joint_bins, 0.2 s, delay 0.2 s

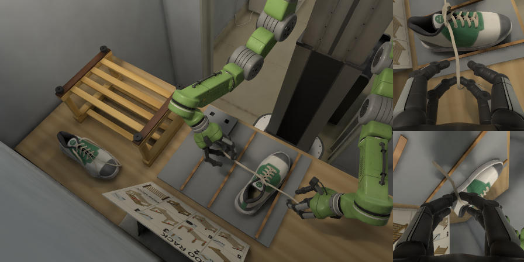R joints 10 -3 53 59 98 -144 -74, 517 -119 133, -1 62 -79, -71 55 44, 0, tips 18 -5 145, 18 7 144, -18 25 147, -18 -24 147. L joints 12 -13 72 41 80 -132 29, 510 155 105, 1 -52 -85, -97 21 -15, 32, tips 18 24 147, 18 -24 146, -18 -7 146, -18 7 146. Torso joints 750. Base. Camera 878 60 1024, -38 -31 -87, -57 82 -4

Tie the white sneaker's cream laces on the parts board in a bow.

128 129 125 133 129 122 107 0 128 128 128 128 128 128 128 128 128 128 128 128 127 127 133 127 121 123 136 66 128 128 128 128 128 128 128 128 128 128 128 128 128 128 128 128
